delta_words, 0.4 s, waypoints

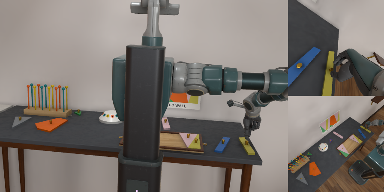R 524 509 1409, 0 100 1, 38 -1 93, 25, tips 15 26 125, 21 67 125, 4 66 125, -9 33 67, -20 34 61. Base. Camera 569, 1 23 97, 100 -4 0

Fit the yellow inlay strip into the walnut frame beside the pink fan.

R down 31 near 1 tipaway 0 open 1t500500500i500500500m500500500r500499501l501500500 B500500500
